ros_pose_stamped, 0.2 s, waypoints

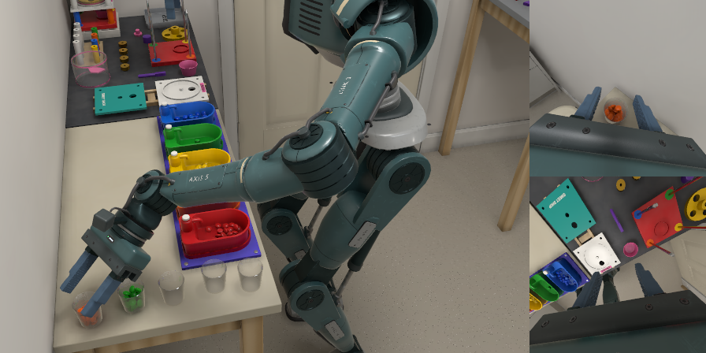R 354 -378 209, 0 0 -100, -30 -95 0, 60. L 608 403 68, 71 41 -58, 50 -87 0, 57. Base. Camera 456 1056 801, -18 -76 -63, -97 23 0
right_pose: {position: {x: 0.3543, y: -0.3781, z: 0.2091}, orientation: {x: 0.988, y: -0.151, z: 0.001, w: 0.001}}
right_gripper: {position: 0.0598}
left_pose: {position: {x: 0.6079, y: 0.4030, z: 0.0684}, orientation: {x: -0.858, y: -0.228, z: -0.445, w: 0.118}}
left_gripper: {position: 0.0570}
base: {forward: 0.0000, left: 0.0000, turn_left: 0.000}

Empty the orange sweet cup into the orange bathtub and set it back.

right_pose: {position: {x: 0.3543, y: -0.3779, z: 0.2089}, orientation: {x: 0.988, y: -0.151, z: 0.000, w: 0.001}}
left_pose: {position: {x: 0.6085, y: 0.4006, z: 0.0485}, orientation: {x: -0.857, y: -0.231, z: -0.445, w: 0.119}}
base: {forward: 0.0001, left: 0.0000, turn_left: 0.000}
